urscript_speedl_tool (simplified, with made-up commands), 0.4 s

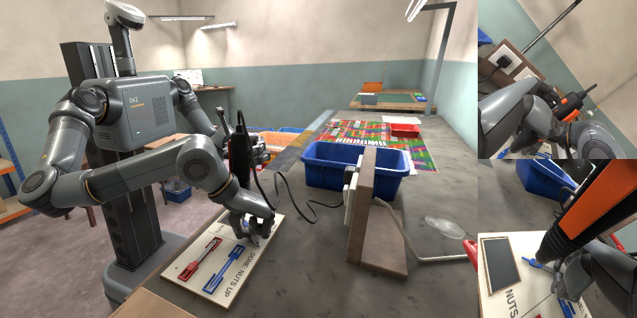R 17 358 434, -2 100 0, 99 2 12, 0, tips 17 34 108, 24 53 109, 6 45 63, -13 39 58. L -5 185 488, -30 -1 -95, -95 5 30, 37, tips 19 -20 124, 26 -75 125, 6 -74 124, -13 -37 60. Base. Camera 370, -2 37 93, 100 5 0

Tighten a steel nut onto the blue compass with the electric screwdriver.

right: speedl(in_tool([0.000, 0.000, 0.000, 0.00, 0.00, 0.00]), a=5)
right: rq_move(255)
right: set_thumb([0.000, 0.000, 0.000])
right: set_index([0.000, 0.000, 0.000])
right: set_middle([0.000, 0.000, 0.000])
right: set_ring([0.000, 0.000, 0.000])
left: speedl(in_tool([0.000, 0.000, 0.000, 0.00, 0.00, 0.00]), a=5)
left: rq_move(195)
left: set_thumb([0.000, 0.000, 0.000])
left: set_index([0.000, 0.000, 0.000])
left: set_middle([0.000, 0.000, 0.000])
left: set_ring([0.000, 0.000, 0.000])
set_base([0.000, 0.000, 0.000])
